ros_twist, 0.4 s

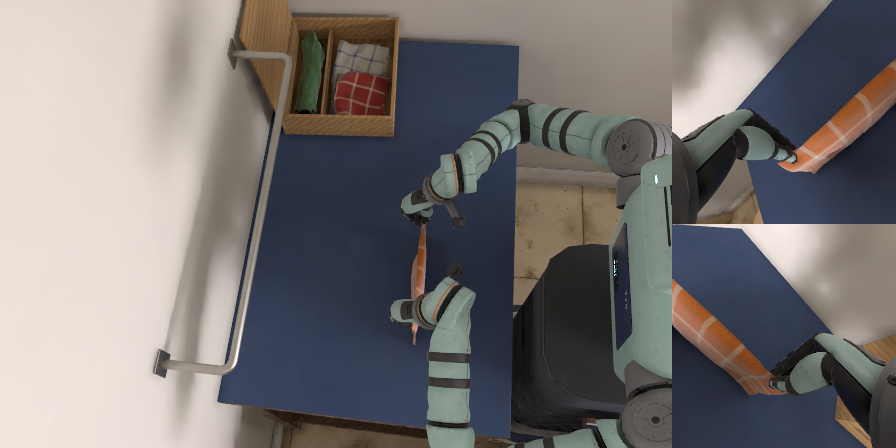R 448 -174 128, -19 3 -98, 98 0 -19, 0, tips 13 32 105, 19 42 106, 4 42 105. L 450 38 131, -19 -3 -98, -98 0 19, 0, tips 11 -34 106, 16 -45 106, 3 -44 106. Base. Camera 453 345 1364, 13 -37 -92, -99 -12 -9

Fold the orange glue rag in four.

right_twist: {linear: {x: 0.067, y: 0.002, z: -0.055}, angular: {x: 0.00, y: 0.22, z: 0.00}}
right_gripper: {position: 0.000}
right_thumb: {thumb_x: 0.000, thumb_y: 0.000, thumb_z: 0.000}
right_index: {index_x: 0.000, index_y: 0.000, index_z: 0.000}
right_middle: {middle_x: 0.000, middle_y: 0.000, middle_z: 0.000}
left_twist: {linear: {x: 0.067, y: 0.000, z: -0.056}, angular: {x: 0.01, y: 0.21, z: 0.00}}
left_gripper: {position: 0.000}
left_thumb: {thumb_x: 0.000, thumb_y: 0.000, thumb_z: 0.000}
left_index: {index_x: 0.000, index_y: 0.000, index_z: 0.000}
left_middle: {middle_x: 0.000, middle_y: 0.000, middle_z: 0.000}
cmd_vel: {linear: {x: 0.000, y: 0.000}, angular: {z: 0.000}}
